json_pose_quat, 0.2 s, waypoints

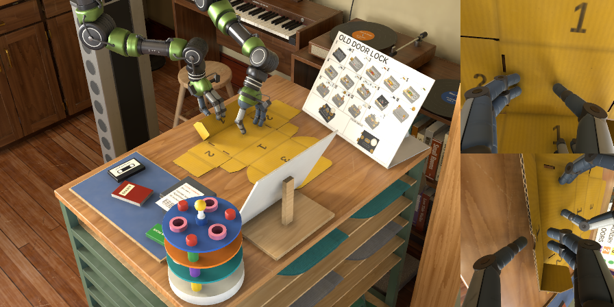R 488 -10 39, 62 1 -79, 79 2 62, 31, tips 0 -25 145, 12 24 147, -12 23 147. L 595 50 20, 1 0 -100, 0 -100 0, 51, tips 0 34 146, 12 -35 147, -12 -33 147. Base. Camera 1784 -1126 1160, -59 54 -60, 69 72 -4
{"right": {"position": [0.488, -0.010, 0.039], "rotation": [0.229, 0.662, 0.675, 0.234], "gripper": 0.031, "thumb": [0.000, -0.025, 0.145], "index": [0.012, 0.024, 0.147], "middle": [-0.012, 0.023, 0.147]}, "left": {"position": [0.595, 0.050, 0.020], "rotation": [0.000, 1.000, 0.002, 0.005], "gripper": 0.051, "thumb": [0.000, 0.034, 0.146], "index": [0.012, -0.035, 0.147], "middle": [-0.012, -0.033, 0.147]}, "base": [0.000, 0.000, 0.000]}

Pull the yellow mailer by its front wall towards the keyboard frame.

{"right": {"position": [0.490, -0.010, 0.037], "rotation": [0.228, 0.663, 0.674, 0.233]}, "left": {"position": [0.589, 0.053, 0.004], "rotation": [-0.001, 1.000, 0.001, 0.003], "gripper": 0.058, "thumb": [0.000, 0.035, 0.146], "middle": [-0.012, -0.046, 0.149]}}
